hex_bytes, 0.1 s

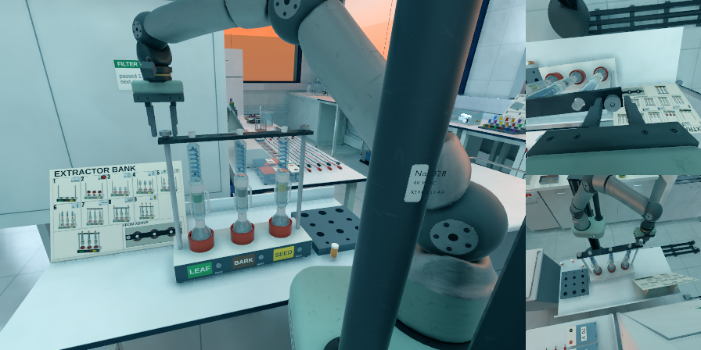R -248 138 653, 0 100 0, -97 0 -26, 38. Base. Camera 569, 0 36 93, 100 -1 0

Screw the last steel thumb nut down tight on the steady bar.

8068097FC8038005B6A72800800800
